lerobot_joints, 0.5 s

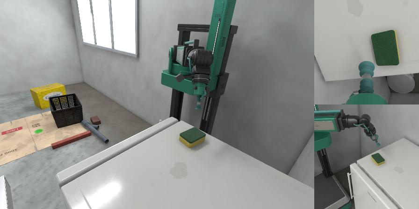R joints -45 96 5 9 -2 -67 -124, 468 410 144, 37 32 -87, -11 -92 -38, 40. Torso joints 610. Camera 941 658 407, -64 -63 -44, -72 70 5
{"j1.pos": -45.2, "j2.pos": 96.0, "j3.pos": 5.2, "j4.pos": 8.8, "j5.pos": -2.3, "j6.pos": -66.9, "j7.pos": -123.8, "grip.pos": 100, "t1.pos": 610.3}

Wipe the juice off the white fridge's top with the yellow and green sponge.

{"done": true}
